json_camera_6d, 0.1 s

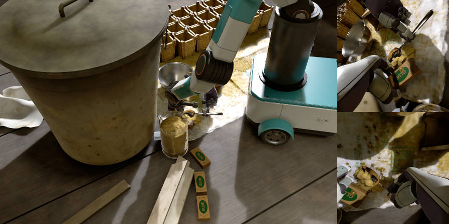R 168 6 1603, -3 98 -19, 22 19 96, 0, tips 15 41 121, 24 53 121, 6 55 122, -8 29 64, -17 31 56. L 40 44 1579, -13 87 48, -18 45 -87, 36, tips 15 -19 122, 24 -71 123, 6 -71 122, -8 -28 65, -16 -31 57. Camera 1204, -4 -69 -72
{"right": {"position": [0.168, 0.006, 1.603], "rotation": [-0.974, 0.011, 0.227, 0.224, 0.192, 0.955], "gripper": 0.000, "thumb": [0.015, 0.041, 0.121], "index": [0.024, 0.053, 0.121], "middle": [0.006, 0.055, 0.122], "ring": [-0.008, 0.029, 0.064], "little": [-0.017, 0.031, 0.056]}, "left": {"position": [0.040, 0.044, 1.579], "rotation": [0.976, 0.196, -0.095, -0.176, 0.453, -0.874], "gripper": 0.036, "thumb": [0.015, -0.019, 0.122], "index": [0.024, -0.071, 0.123], "middle": [0.006, -0.071, 0.122], "ring": [-0.008, -0.028, 0.065], "little": [-0.016, -0.031, 0.057]}}

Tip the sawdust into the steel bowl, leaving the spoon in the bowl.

{"right": {"position": [0.166, 0.012, 1.595], "rotation": [-0.974, 0.023, 0.224, 0.222, 0.276, 0.935], "gripper": 0.000, "thumb": [0.017, 0.052, 0.116], "index": [0.023, 0.048, 0.119], "middle": [0.006, 0.050, 0.120], "ring": [-0.008, 0.029, 0.063], "little": [-0.017, 0.031, 0.057]}, "left": {"position": [0.042, 0.034, 1.590], "rotation": [0.973, 0.203, -0.106, -0.195, 0.490, -0.850], "gripper": 0.022, "thumb": [0.016, -0.030, 0.119], "index": [0.023, -0.063, 0.122], "middle": [0.006, -0.067, 0.121], "ring": [-0.008, -0.028, 0.063], "little": [-0.016, -0.031, 0.057]}}
